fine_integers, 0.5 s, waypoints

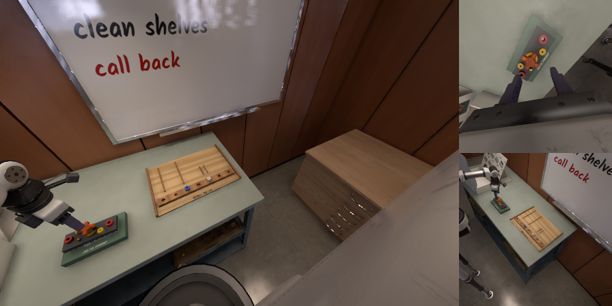R 651 292 159, 0 0 -100, -72 -70 0, 58. Base. Camera 244 -40 634, 65 -35 -68, -48 -88 0
65050,29242,15923,-28892,12216,-5,5833,0,0,0

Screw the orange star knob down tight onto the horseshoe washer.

55664,29332,20363,-28925,12212,24,5833,33,-62,-7
